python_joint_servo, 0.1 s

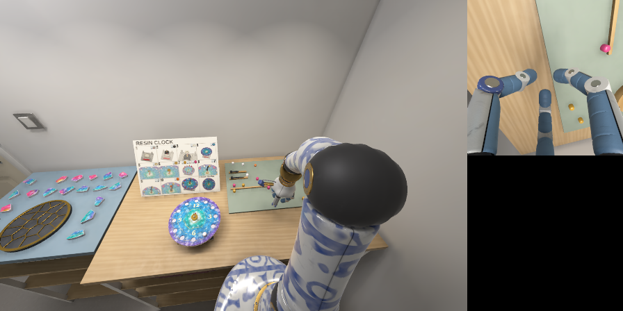R joints -8 7 -26 127 8 40 19, 410 -93 115, 13 0 -99, 73 -67 9, 26, tips 0 -21 147, 18 11 147, -18 10 147. Torso joints 530. Base. Camera 25 143 705, 77 -8 -64, -10 -99 0
arm.servo_j([-0.139, 0.117, -0.450, 2.225, 0.144, 0.695, 0.329])
arm.gripper.move(0.026)
arm.move_thumb(0.000, -0.021, 0.147)
arm.move_index(0.018, 0.011, 0.147)
arm.move_middle(-0.018, 0.010, 0.147)
torso.move(0.530)
base.move(0.000, 0.000, 0.000)

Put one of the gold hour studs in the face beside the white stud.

arm.servo_j([-0.096, 0.251, -0.552, 2.107, 0.254, 0.737, 0.244])
arm.move_thumb(0.000, -0.020, 0.147)
arm.move_index(0.017, 0.010, 0.147)
